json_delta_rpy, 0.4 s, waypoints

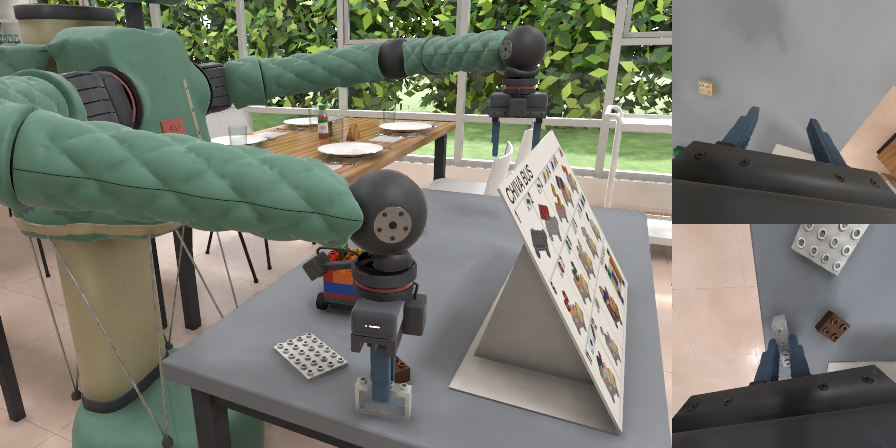R 762 -574 780, 0 0 -100, -2 100 0, 14. L 897 102 926, 0 0 -100, 100 -4 0, 67. Base. Camera 874 -1083 1154, -29 90 -32, 95 30 -2

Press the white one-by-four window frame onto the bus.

{"right": {"position": {"x": -1.3, "y": 1.8, "z": 10.8}, "rotation": {"roll": 0.1, "pitch": 0.1, "yaw": 0.0}, "grip": 0.07}, "left": {"position": {"x": 0.1, "y": 0.1, "z": -0.1}}}
